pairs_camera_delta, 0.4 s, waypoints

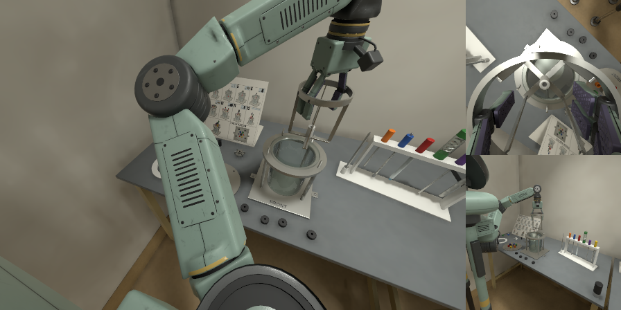R 216 -120 433, 3 70 71, -95 25 -20, 76. Base. Head 22 45. Camera 1351, 0 -71 -70

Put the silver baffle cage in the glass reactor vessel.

position x=-18 y=+10 z=+31 rotation rx=-0.6 ry=-4.3 rz=-2.1 grip=+6 | base forward=+0 left=+0 turn_left=+0.0
